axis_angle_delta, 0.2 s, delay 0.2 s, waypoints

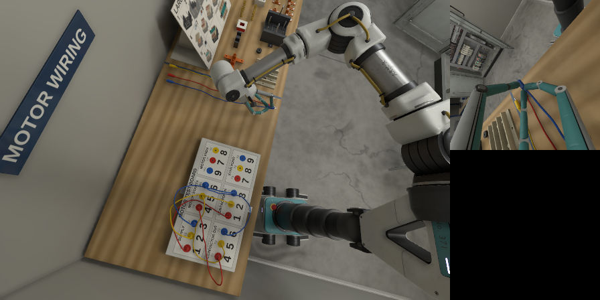R 315 -481 62, -74 -3 -67, 67 3 -74, 10, tips 0 -20 200, 8 1 197, -7 1 197. Base. Camera 565 -60 847, -10 -25 -96, -99 -7 12

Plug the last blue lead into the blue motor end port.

position: 3.8 5.3 8.6; rotation: 0.16 -0.82 0.55 24.0; gripper: 1.1; thumb: 0.0 0.0 0.0; index: -1.5 -0.2 -0.6; middle: 1.5 -0.1 -0.6
base: 0.0 0.0 0.0
